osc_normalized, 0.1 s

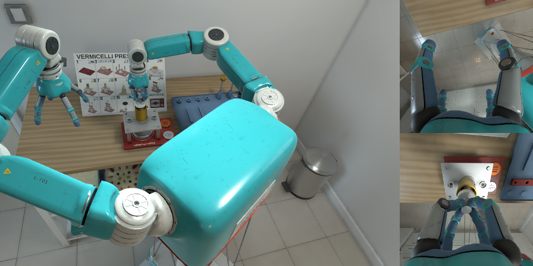R 515 -119 238, 0 0 -100, -97 -23 0, 13, tips 0 -12 123, 13 0 123, 0 14 123, -14 0 123. L 449 207 409, 0 0 -100, 0 -100 0, 126, tips 0 73 123, 73 0 123, 0 -73 123, -73 0 123. Base. Camera -186 401 973, 39 -56 -73, -73 -67 12

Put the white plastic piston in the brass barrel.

[0.001, -0.006, -0.019, 0.000, 0.000, 0.000, 1.00, 0.000, 0.000, 0.000, 0.000, 0.000, 0.000, 0.000, 0.000, 0.000, 0.000, 0.000, 0.000, 0.000, 0.000, 0.000, 0.000, 0.000, 0.000, -1.00, 0.000, 0.000, 0.000, 0.000, 0.000, 0.000, 0.000, 0.000, 0.000, 0.000, 0.000, 0.000, 0.000, 0.000, 0.000]
